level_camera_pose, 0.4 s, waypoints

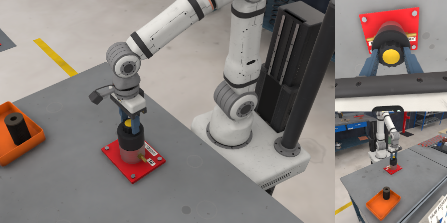R -105 699 686, 0 100 0, -63 0 78, 45. Base. Camera 846, 0 69 73, 100 0 0
R474675421500600500437500578045 B500500500

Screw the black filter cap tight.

R474675422499600500437499578056
